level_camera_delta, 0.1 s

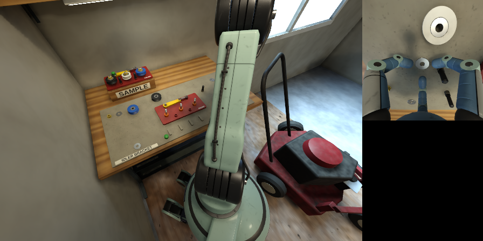R 250 551 590, 1 100 0, -100 1 4, 42, tips 0 -29 133, 25 14 133, -25 14 133. Base. Camera 574, 0 80 60, 100 0 0

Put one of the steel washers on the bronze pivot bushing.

R500503500500500500499t500500500i500500500m500500500 B500500500
